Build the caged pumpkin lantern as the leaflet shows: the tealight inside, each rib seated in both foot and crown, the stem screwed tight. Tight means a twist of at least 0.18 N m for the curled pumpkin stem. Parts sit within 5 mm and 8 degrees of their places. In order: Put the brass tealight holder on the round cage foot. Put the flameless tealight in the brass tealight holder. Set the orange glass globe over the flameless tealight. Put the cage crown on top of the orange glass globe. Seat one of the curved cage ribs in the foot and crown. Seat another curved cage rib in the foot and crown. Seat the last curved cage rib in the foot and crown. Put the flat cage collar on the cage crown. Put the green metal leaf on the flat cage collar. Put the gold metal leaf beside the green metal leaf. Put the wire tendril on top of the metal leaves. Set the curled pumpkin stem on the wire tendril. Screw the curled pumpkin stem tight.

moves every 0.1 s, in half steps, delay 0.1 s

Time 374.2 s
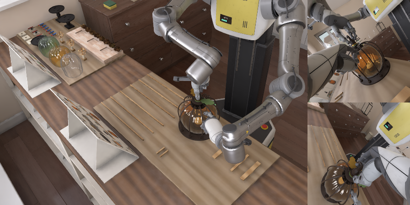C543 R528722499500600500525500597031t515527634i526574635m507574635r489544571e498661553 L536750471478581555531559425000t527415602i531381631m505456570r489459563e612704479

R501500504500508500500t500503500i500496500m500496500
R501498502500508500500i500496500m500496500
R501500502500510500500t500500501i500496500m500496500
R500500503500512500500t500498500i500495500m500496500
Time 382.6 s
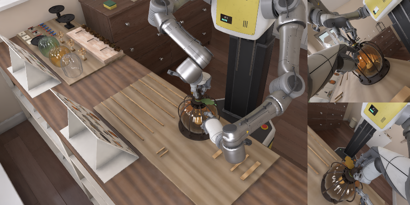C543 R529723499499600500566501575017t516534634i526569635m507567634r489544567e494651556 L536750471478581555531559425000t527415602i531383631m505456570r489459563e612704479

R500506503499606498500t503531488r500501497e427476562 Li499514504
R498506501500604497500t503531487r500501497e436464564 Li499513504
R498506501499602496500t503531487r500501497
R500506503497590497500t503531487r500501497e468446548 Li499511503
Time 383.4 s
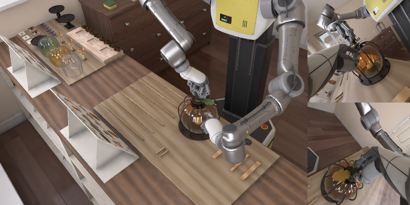C543 R528723499500600500587500451017t516533634i525568635m507566634r489546561e477628577 L536750471478580555531559426000t527415602i531384632m505456570r489459563e612704479

R504506499500564500500t503532487 Li499508503
R504506499498564501500t503532487
R503506500498562501500t503532487m499490496 Li498508502
R500506497498550501500t503532487e633456459
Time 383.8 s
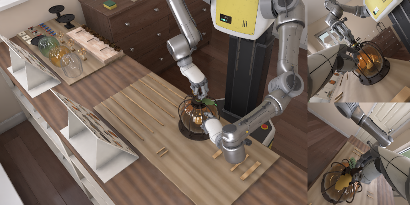C543 R528723499501600500554500416017t516533634i526567635m507565634r489546560e497606572 L536750471478580555531559426000t527415602i531384632m505456570r489459563e612704479

R499504498498534501500t503532487 Li499508502
R499506498498518501500t503532487 Li500507502
R497506497t503532487 Li500506502
Rt503532487
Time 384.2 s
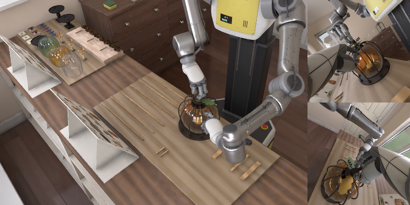C543 R528723499501600500535500406017t516533634i526567635m506565634r489546560e518598567 L536750471478581555531559425000t527415602i530383632m505456570r489459563e612704479

Rt502532487
Rt502526491i498489497m500493497 Li500505502
Rt500510497i499496499m500497499
R499504498t500499500i500501500m500501500
R499502498500498500500 Li500505501
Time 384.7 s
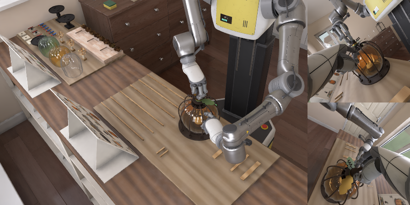C543 R528723499500600500535500406017t515532634i526567635m507564634r489546560e518598567 L536750470478581555531559425000t527415602i531383632m505456570r489459563e612704479

R499500498500494500500i500502500m500502500
R498496501498494501500t500501499m500502500
R500490503498496501500t500500499i500503500m500503500 Li500506502
R503470503500496500500t500497499i500507500m500508500r500499503
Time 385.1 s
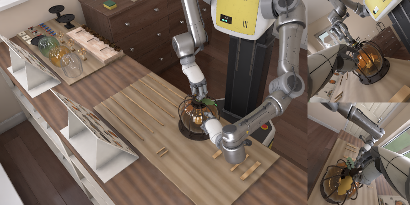C543 R528723498500600500538500407023t515528634i526569635m507566634r489546560e517598568 L536751470478581555531559425000t527415602i531381631m505456570r489459563e612704479

R501450504500494500500t499495500i500508501m500509501r500499506
R501446507499478498500t499496500i500505500r500499507
R505454506500458497500m500504501r500499506
R501474504502440499500r500499505e308602555 Li500507503
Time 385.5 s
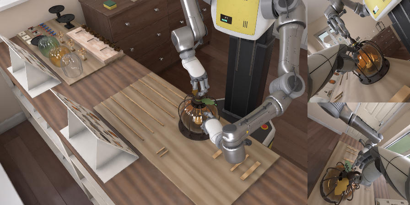C543 R529714499500600500545500411035t514525634i526576635m507575635r489545565e510595574 L536751470478581554531559425000t527415602i531381630m505456570r489459563e612704479

R493490501500428500500r500499504e302664544
R486496499497420500500t500500501e349688520
R491498502500414497500i500500501e415670493 Li499508503
R500498506502422496500e468626472
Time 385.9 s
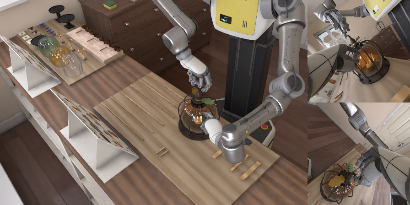C543 R529711498498600500584501445036t514524634i526576635m507577635r489544571e475621582 L535751470479581554531558425000t527415602i532380631m505456570r489459563e613704479

R504498505502448496500t500501500 Li498509503
R504500505500476497500
hold
R500500503500498500500 Li499509503
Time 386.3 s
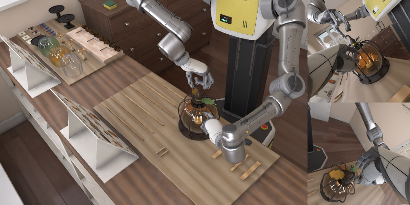C543 R529710499500600500598500482036t514525634i526576636m507577635r489544571e471638579 L536751470478581554531558425000t527415602i531380631m505456570r489459563e613704479

Li499509503
Li499509503
hold
hold
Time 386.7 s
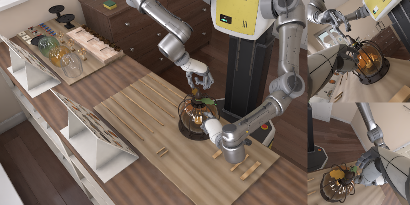C543 R529710499500600500599500483035t514525634i526576636m507577635r489544571e471638578 L536751471478581554531558425000t527415602i531381631m505456570r489459563e613704479

Re492534499 Li499510503
Re480572504
Re480596501
Re486606502
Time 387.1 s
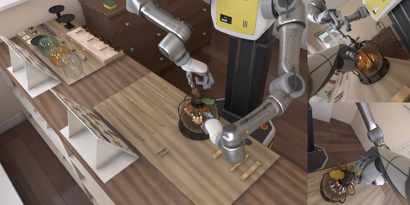C543 R529710499500600500599500483035t514525634i526576636m507577635r489544571e469645579 L536751471478581554531558425000t527415602i531381631m505456570r489459563e613704479

Re497608497 Le491494502
Re506608495
Re516610491
Re527606488
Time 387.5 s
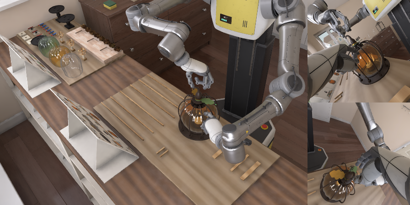C543 R529710499500600500599500483035t514525634i526576636m507577635r489544571e467667579 L536751471478581554531559425000t527415602i531381631m505456570r489459563e613704479

Re540604482
Re549598480
Re540564482
hold
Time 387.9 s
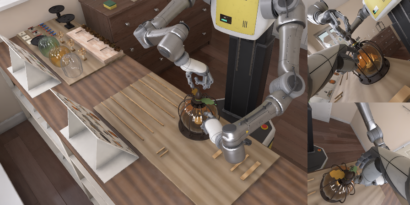C543 R528710499501600499598499483035t514525634i526576636m507577635r489544571e475690577 L536751470478581554531558425000t527415602i531381631m505456570r489459563e613704479

hold
hold
R501500504500518500500t500502500i500498500m500498500 Li498510503
R500500506500540500500t500505499i500496499m500498499
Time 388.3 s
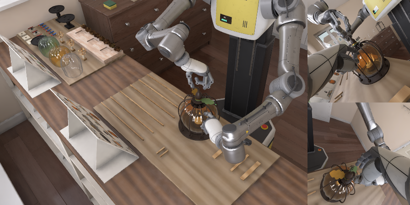C543 R529710499500600500598500481035t514525634i526576636m507577635r489544571e477693576 L536751470478581554531559425000t527415602i531381631m505456570r489459563e613704479

R496500508500566500500t500502500i500499500m500498500
R496500508500588500500e484536543
R500506506500590500500i500501500e494540534
R501514502498578501500
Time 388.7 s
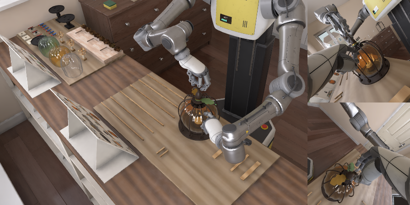C543 R528711500500600501574500433031t515527634i526574636m507575635r489544571e473698583 L536751471478581554531559425000t527415602i531382631m505456570r489459563e613704479

R501532502498548501500 Li499509503
R501546502500520500500
R500548503500506500500
R500540503 Li499509503
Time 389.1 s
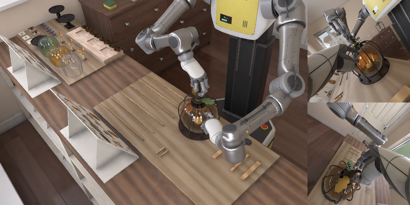C543 R528718499500600501551501414031t515527634i526574635m507574635r489544571e474706588 L536751471478581554531559425000t527415602i531381631m505456570r489459563e612704479

R500522503
R500508503
hold
hold
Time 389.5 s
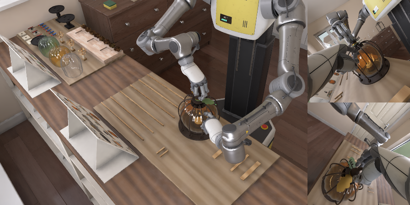C543 R528723499500600501551500414031t515527634i526574635m507574635r489544571e475709589 L536751471478581554531559425000t527415602i531382631m505456570r489459563e612704479

hold
R500498503500502500500t501504500i500497500m500496500
Rt501506500i500495500m500495500
R501500504500504500500m500495500
Rt500500499i500495500m500495500
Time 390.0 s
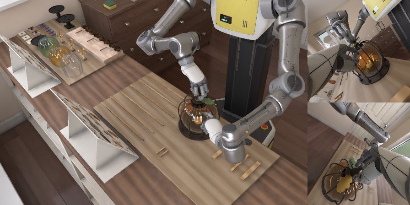C543 R528723499500600501549501413025t515529635i526571635m507571635r489544571e475709589 L536751471478581554531559425000t527415602i531382631m505456570r489459563e612704479

R501498504500504500500t500499499i500495500m500495500
R501498504500506500500i500500499m500495500
R500500503500508500500t500501500i500499500m500499500
R500502503500512500500t501514497i499494498m500494497r500500499
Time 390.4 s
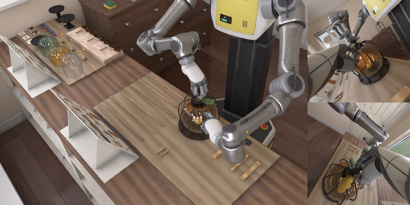C543 R529723500500600501546501411023t515529634i526569635m506567636r489544571e475710590 L536751470478581554531559425000t527415602i531381631m505456570r489459563e612704479

R498504501500526500500t502525492i498487496m500489494r500500497
R497504500500540500500t503530490i498485495m499486493
R497504500498552501500t503532488i497485494m499486493r500500497
R497504497498560501500t503531488i497485495m499487494r500500497
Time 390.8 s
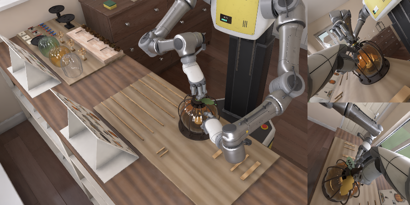C543 R528723500500600501524501403019t515531634i526567635m506565634r489544568e477712589 L536751471478581554531559425000t527415602i531382631m505456570r489459563e612704479

R496504495500564500500t503532488r500500497
R495502494500564500500t503532488m500489495r500500497
R496504495498564501500t503532488r500501497 Li500507502
R498504494498564501500t503532488r500501497
